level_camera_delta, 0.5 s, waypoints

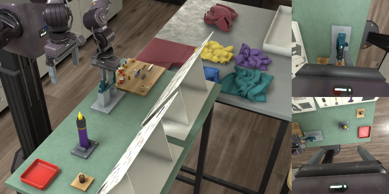R -269 720 1018, 0 100 0, -44 0 -90, 110. L -159 930 1248, 0 100 1, -90 0 45, 22. Base. Camera 1047, 0 63 77, 100 0 0

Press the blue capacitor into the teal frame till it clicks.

R500500500 L500458500 B500500500
